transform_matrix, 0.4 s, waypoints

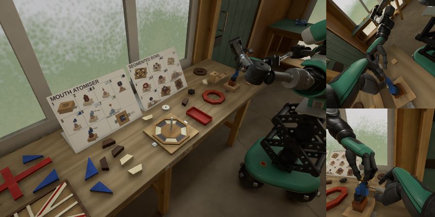R 495 69 134, 34 69 -63, 91 -7 41, 15, tips 15 26 124, 15 68 126, 6 44 74, -10 40 66, -22 40 60. L 496 130 162, 1 1 -100, 6 100 1, 12, tips 15 -34 124, 23 -61 126, 6 -62 125, -10 -42 56, -22 -42 51. Base. Camera -31 1365 789, 56 -54 -63, -69 -72 1
right matrix: -0.247 0.907 0.340 0.495 0.716 -0.065 0.695 0.069 0.653 0.415 -0.634 0.134; gripper: 0.015; thumb: 0.015 0.026 0.124; index: 0.015 0.068 0.126; middle: 0.006 0.044 0.074; ring: -0.010 0.040 0.066; little: -0.022 0.040 0.060
left matrix: -0.998 0.061 0.009 0.496 0.061 0.998 0.005 0.130 -0.008 0.006 -1.000 0.162; gripper: 0.012; thumb: 0.015 -0.034 0.124; index: 0.023 -0.061 0.126; middle: 0.006 -0.062 0.125; ring: -0.010 -0.042 0.056; little: -0.022 -0.042 0.051
base: 0.000 0.000 0.000

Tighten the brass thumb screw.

right matrix: -0.255 0.907 0.334 0.495 0.714 -0.057 0.698 0.068 0.652 0.416 -0.633 0.134; gripper: 0.014; middle: 0.006 0.044 0.075
left matrix: -0.581 0.814 0.007 0.497 0.814 0.581 -0.003 0.128 -0.006 0.004 -1.000 0.162; gripper: 0.000; thumb: 0.015 -0.048 0.120; index: 0.022 -0.054 0.123; middle: 0.006 -0.056 0.123; ring: -0.010 -0.042 0.057; little: -0.021 -0.042 0.051
